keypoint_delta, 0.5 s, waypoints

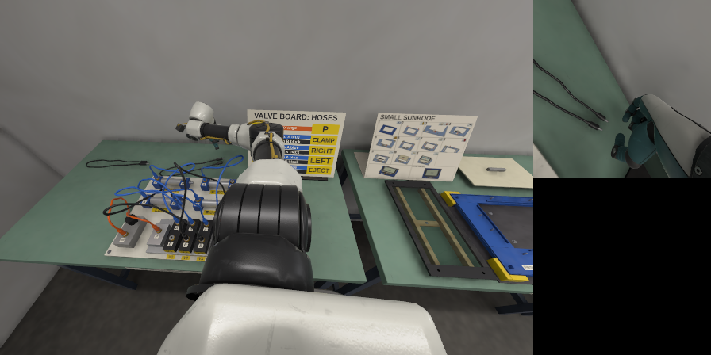R -234 566 687, 24 96 -12, -26 18 95, 12, tips 17 28 106, 18 66 108, 7 43 74, -10 40 66, -21 39 60. Base. Head -85 49. Camera 679, 0 76 65, 100 0 0

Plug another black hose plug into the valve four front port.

R547560495454515525444504533t501500500i500500500m500500499r500500500l501501500 B500500500
